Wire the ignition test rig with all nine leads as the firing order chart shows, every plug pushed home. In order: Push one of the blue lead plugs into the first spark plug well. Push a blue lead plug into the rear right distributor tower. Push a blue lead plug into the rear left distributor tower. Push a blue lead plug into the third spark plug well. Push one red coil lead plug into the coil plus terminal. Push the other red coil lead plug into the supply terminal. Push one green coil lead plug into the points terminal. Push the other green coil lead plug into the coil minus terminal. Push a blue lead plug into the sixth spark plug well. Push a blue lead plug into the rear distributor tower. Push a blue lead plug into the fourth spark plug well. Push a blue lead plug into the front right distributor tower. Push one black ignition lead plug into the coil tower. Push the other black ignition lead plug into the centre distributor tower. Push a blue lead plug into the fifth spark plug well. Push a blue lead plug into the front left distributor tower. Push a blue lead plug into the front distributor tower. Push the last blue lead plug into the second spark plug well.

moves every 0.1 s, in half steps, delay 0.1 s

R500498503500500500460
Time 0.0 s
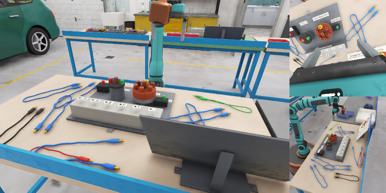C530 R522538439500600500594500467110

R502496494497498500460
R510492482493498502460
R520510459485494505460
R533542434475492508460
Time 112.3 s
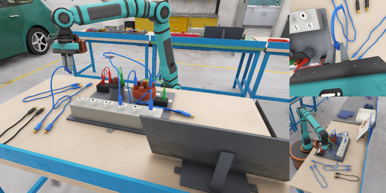C530 R405577449497597477401500515014

R587498377428474504500
R591516385433476501500
R582530402440478499500
R557546433460486497500
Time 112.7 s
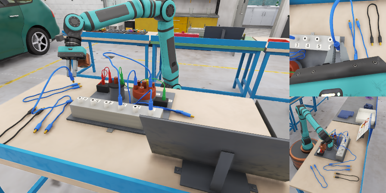C530 R420577425502576435400500497014

R533550462476492498500
R515538486
hold
hold
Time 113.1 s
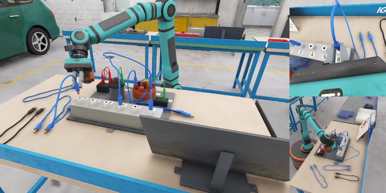C530 R426585418506566425400500492014

hold
hold
hold
hold
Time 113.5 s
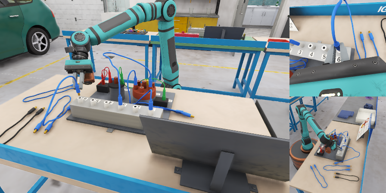C530 R426585418506566425400500492014

R504498501
R506498500
R506496500
hold
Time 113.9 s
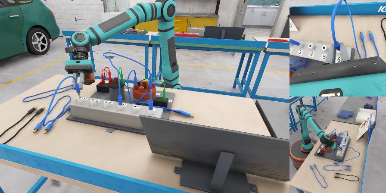C530 R426585418506566425400500492014

hold
hold
hold
hold
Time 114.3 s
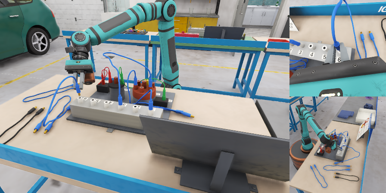C530 R426585418506566425400500492014

hold
R502502501497500500500
R502508501
R502514501
R502516501
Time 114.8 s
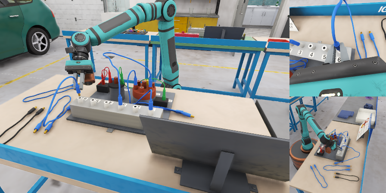C530 R426586418506565424400500492014

R503516500
R503516500
R504512501
hold
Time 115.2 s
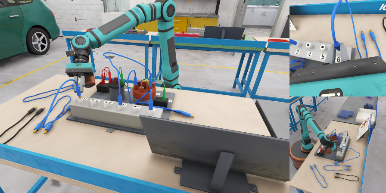C530 R426589418506565424400500492015

hold
hold
R503516500
R503528500503500500500
R503540500506500500500
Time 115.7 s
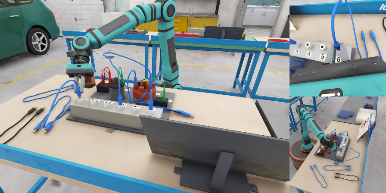C530 R426590418506564424400500492014

R503538500507500501500
R503540497
hold
R503520500506498500500
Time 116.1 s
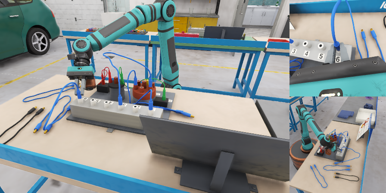C530 R426592418505564423400499493015

R503506500504498498500
R503500500503498500500
R503496500503500500500
hold
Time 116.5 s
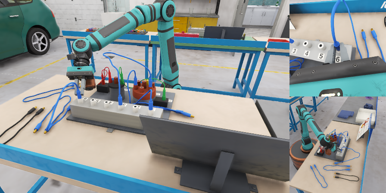C530 R426592418506564424400500492014

R503494500
hold
hold
R504494501499500502510
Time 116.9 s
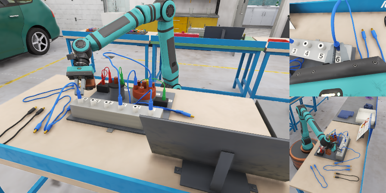C530 R426592418506565424400500492014

R504494501499500502508
hold
R502498501
R499490510
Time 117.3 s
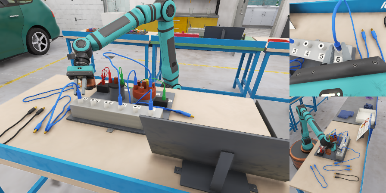C530 R426592418506565424400500492022

R499478526
R498454548
R498430572503500500500
R495408588508500499500
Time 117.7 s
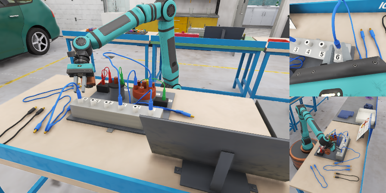C530 R426588423506565424400500492022

R494390595516500500500
R495378583527500502508
R498368564541500504500
R493380539557498504500
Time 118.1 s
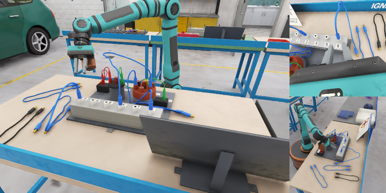C530 R425569438506573431400500492030

R484404515567494502500
R469450497571488498500
R453496484569484493500
R440544478569480488500
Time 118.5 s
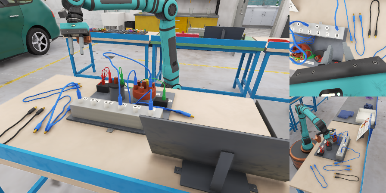C530 R422554442507591460401503489030

R431580473567480486500
R430610471564482487500
R438628473557484489500
R452638480550488491500
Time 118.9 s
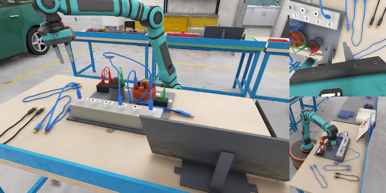C530 R410565438516599501403516482030

R465644486544492495500
R478642489535496499500
R490638494527496502500
R497618497519498503500
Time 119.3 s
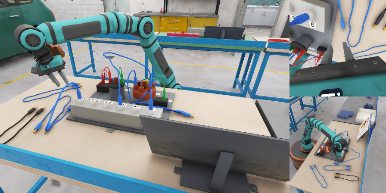C530 R402594434520593531405526483030

R501590498513498503500
R503556500507500504500
hold
R502506501
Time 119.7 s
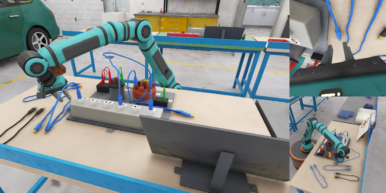C530 R402609434518591538405526484030

hold
hold
R506518500501500498494
R510538498503500500500
R511552496
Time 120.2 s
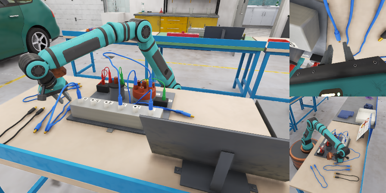C530 R402612434518590539405526484024

R510548498
R506530500
hold
R503500500
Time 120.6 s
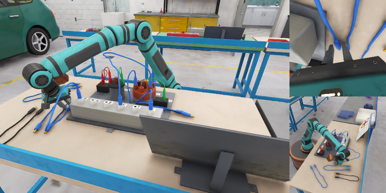C530 R403620433518590540405526484024

hold
R504496501502500501476
hold
hold
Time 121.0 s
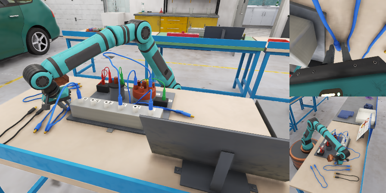C530 R403620433518590540405526485015

hold
hold
hold
R502474501498500499500
R502448501494500498500
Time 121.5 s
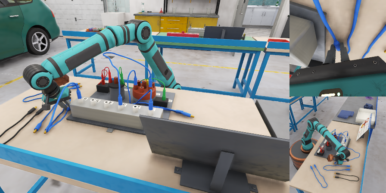C530 R404620433518590541405526485015

R502408504490500497500
R505378510486500498500
R513358525481502497500
R526352541476504498500
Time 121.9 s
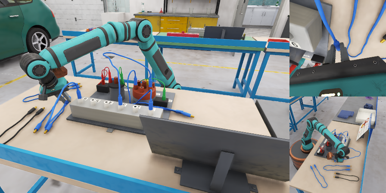C530 R404604434519592535405526483015

R543366566470506495500
R559388588466508497500
R573418608464512498500
R581442620463514500500
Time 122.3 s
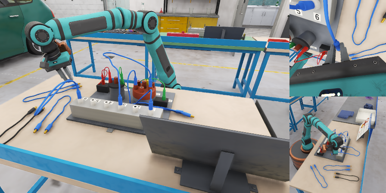C530 R410584443522596519405525482015

R587464625463514503500
R588478628463514503500
R592484626465516504500
R597484620462518504500
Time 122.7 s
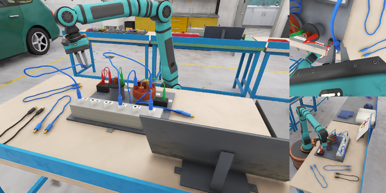C530 R424576465521598495403520485015

R608484604459520507500
R620484582455522509500
R635488542451524511500
R645490500448526511500
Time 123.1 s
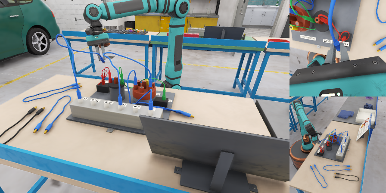C530 R446574485514592465401513494015

R647492458450526512500
R639494427453526512500
R625496410457524513500
R612498407461522511500
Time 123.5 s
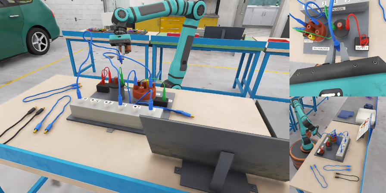C530 R471573477499578438400505508015

R599500406465518510500
R587504406468516509500
R576508402471516509500
R561520392474514509500
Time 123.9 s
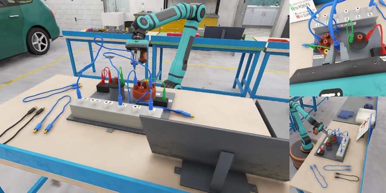C530 R488574460486563424402501519015

R548530383478512507500
R527536392485506505500
R509532413
R499520449
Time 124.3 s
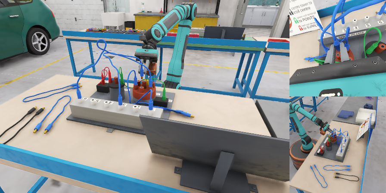C530 R495579443478554419404500526015

R498508475
hold
hold
hold
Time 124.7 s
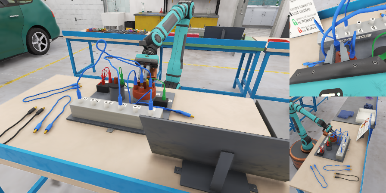C530 R495582437478553418403500526015

hold
hold
hold
hold
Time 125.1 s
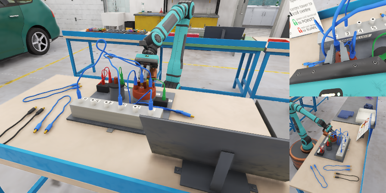C530 R495582437478553418403500526015

hold
hold
R503504503496500502500
R502510504492498501500
R502514504
